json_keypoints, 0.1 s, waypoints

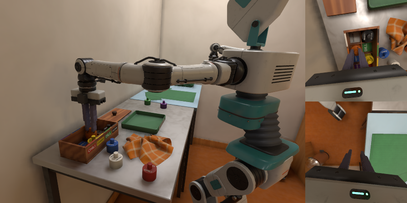R 476 -226 158, 0 0 -100, 84 54 0, 35. L 306 701 59, 0 0 -100, -74 -67 0, 20. Base. Camera -367 820 396, 80 -51 -31, -52 -85 4
{"right": {"points": [476.2, -225.3, 277.7, 452.8, -240.4, 157.8, 499.3, -210.6, 157.7]}, "left": {"points": [306.4, 701.1, 178.8, 291.6, 687.5, 58.9, 321.1, 713.9, 58.8]}, "base": [0.0, 0.0, 0.000]}

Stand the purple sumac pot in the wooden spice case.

{"right": {"points": [476.6, -225.6, 277.8, 452.9, -240.7, 157.9, 499.1, -210.5, 157.7]}, "left": {"points": [306.2, 701.0, 195.9, 291.5, 687.6, 76.0, 321.3, 713.5, 75.9]}, "base": [0.1, 0.0, 0.000]}
